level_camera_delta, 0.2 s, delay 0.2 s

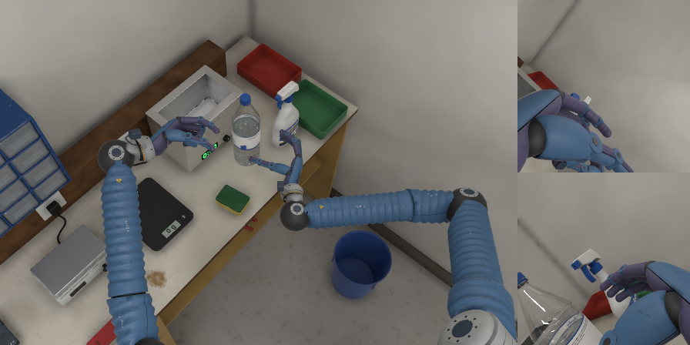R 36 1279 839, -68 7 73, 73 -6 68, 110, tips 15 -21 141, 23 104 143, 6 104 142, -10 105 137. L -111 1056 716, 98 6 -17, -16 -14 -98, 28, tips 16 -11 144, 15 -71 142, 6 -35 80, -8 -32 71. Camera 2272, 0 86 51, 100 -1 0

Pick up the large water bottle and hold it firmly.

R488511513501508510499t500500500i500500499m500500500r500500500 L501505510502504491498t499499500i500500500m500501501r500500500
